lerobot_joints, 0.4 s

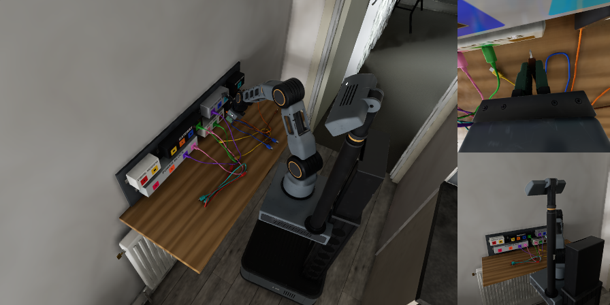R joints 32 25 109 24 25 -43, 506 -239 984, 42 -6 -90, -15 -99 0, 11. Torso joints 528. Base. Camera 35 859 2099, 26 -59 -76, -92 -40 0
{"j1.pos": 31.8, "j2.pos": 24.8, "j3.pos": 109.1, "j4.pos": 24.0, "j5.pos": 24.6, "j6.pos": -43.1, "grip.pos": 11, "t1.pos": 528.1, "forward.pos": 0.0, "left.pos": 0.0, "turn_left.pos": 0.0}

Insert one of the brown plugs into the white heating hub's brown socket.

{"j1.pos": 30.2, "j2.pos": 26.2, "j3.pos": 107.6, "j4.pos": 22.8, "j5.pos": 24.2, "j6.pos": -40.6, "grip.pos": 0, "t1.pos": 528.1, "forward.pos": 0.0, "left.pos": 0.0, "turn_left.pos": 0.0}
